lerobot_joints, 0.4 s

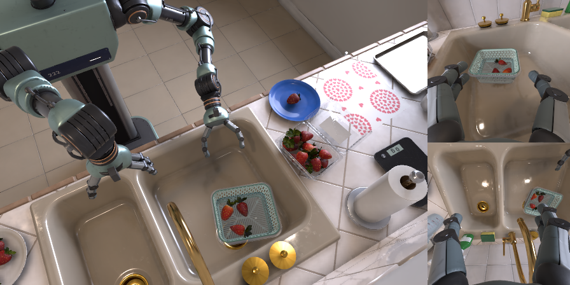R joints 110 -22 2 8 -111 -66, 623 3 479, 0 0 -100, 0 100 0, 126, tips 0 -75 146, 12 74 147, -12 74 147. L joints -18 52 123 20 -27 112, 550 331 219, 92 -20 -35, -25 -96 -13, 106, tips 0 63 146, 12 -61 147, -12 -61 147. Torso joints 682. Camera 957 64 1167, -41 23 -88, 47 88 1
{"right_j1.pos": 110.3, "right_j2.pos": -22.1, "right_j3.pos": 1.7, "right_j4.pos": 8.0, "right_j5.pos": -110.6, "right_j6.pos": -66.4, "right_grip.pos": 100, "right_thumb_x.pos": 0.0, "right_thumb_y.pos": -74.9, "right_thumb_z.pos": 145.6, "right_index_x.pos": 11.5, "right_index_y.pos": 73.6, "right_index_z.pos": 146.7, "right_middle_x.pos": -11.5, "right_middle_y.pos": 73.6, "right_middle_z.pos": 146.7, "left_j1.pos": -17.9, "left_j2.pos": 51.6, "left_j3.pos": 122.6, "left_j4.pos": 20.3, "left_j5.pos": -26.8, "left_j6.pos": 111.6, "left_grip.pos": 84, "left_thumb_x.pos": 0.0, "left_thumb_y.pos": 62.5, "left_thumb_z.pos": 145.8, "left_index_x.pos": 11.5, "left_index_y.pos": -61.0, "left_index_z.pos": 146.9, "left_middle_x.pos": -11.5, "left_middle_y.pos": -61.0, "left_middle_z.pos": 146.9, "t1.pos": 682.5}

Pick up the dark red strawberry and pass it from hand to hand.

{"right_j1.pos": 110.3, "right_j2.pos": -22.0, "right_j3.pos": 1.7, "right_j4.pos": 8.0, "right_j5.pos": -110.5, "right_j6.pos": -66.4, "right_grip.pos": 100, "right_thumb_x.pos": 0.0, "right_thumb_y.pos": -74.9, "right_thumb_z.pos": 145.6, "right_index_x.pos": 11.5, "right_index_y.pos": 73.6, "right_index_z.pos": 146.8, "right_middle_x.pos": -11.5, "right_middle_y.pos": 73.6, "right_middle_z.pos": 146.8, "left_j1.pos": -20.8, "left_j2.pos": 55.7, "left_j3.pos": 128.7, "left_j4.pos": -1.2, "left_j5.pos": -43.4, "left_j6.pos": 141.9, "left_grip.pos": 64, "left_thumb_x.pos": 0.0, "left_thumb_y.pos": 52.6, "left_thumb_z.pos": 146.0, "left_index_x.pos": 11.5, "left_index_y.pos": -43.2, "left_index_z.pos": 147.0, "left_middle_x.pos": -11.5, "left_middle_y.pos": -43.2, "left_middle_z.pos": 147.0, "t1.pos": 682.5}
